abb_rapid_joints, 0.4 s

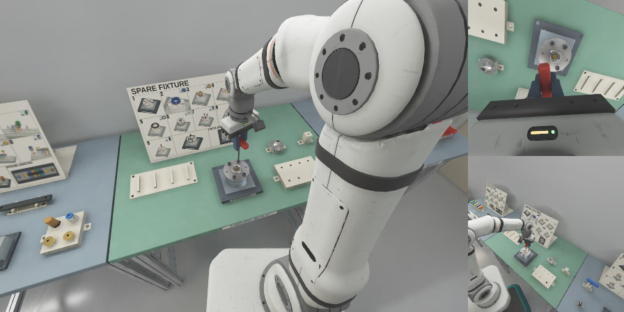R joints -18 8 117 0 55 161, 455 130 1017, -1 0 -100, -60 80 1, 17. Torso joints 462. Camera 1 150 1489, 65 0 -76, 0 -100 0
MoveAbsJ [-18.1,8.0,117.2,0.3,55.2,161.0], vmax, fine, tool0;
g_MoveTo 17.3;
Set_torso [461.5];

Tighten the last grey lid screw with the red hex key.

MoveAbsJ [-18.0,7.6,116.5,0.1,56.3,142.9], vmax, fine, tool0;
g_MoveTo 0.5;
